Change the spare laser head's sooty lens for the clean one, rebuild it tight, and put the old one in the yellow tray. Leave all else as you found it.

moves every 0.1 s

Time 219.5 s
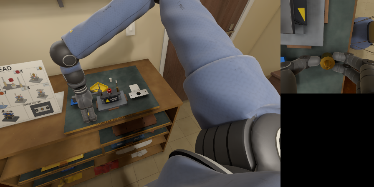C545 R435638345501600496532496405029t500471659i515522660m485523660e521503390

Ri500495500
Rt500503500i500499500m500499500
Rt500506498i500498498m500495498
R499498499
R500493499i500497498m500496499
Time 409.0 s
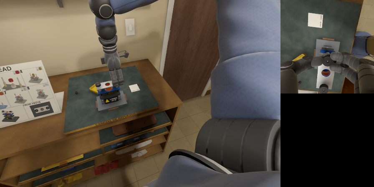C545 R468604376499600500529500404016t500479658i515517659m485517659e572485381

R500498498501548500500e503507503
R500498498501548500500
R500498498500548500500e502506503
R500498498500547500500
R500498498500548500500e503507503
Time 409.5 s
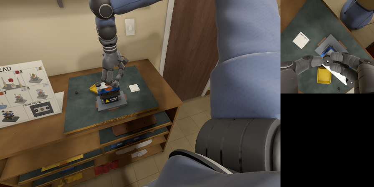C545 R468604376500600500443500418016t500479658i515517660m485517659e572488382

R500498498500548500500
R500498497500547500500e503506503
R500499498500548500500
R500498498500548500500e503508503
R499498498500548500500e503506502
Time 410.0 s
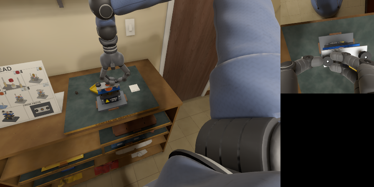C545 R468604375500600500400500494015t500479658i515517659m485517659e573491384

R499498498501548500500
R499498498501547500500e503506503
R499498498500548500500
R499498498500547500500e503507503
R500499498500531500500
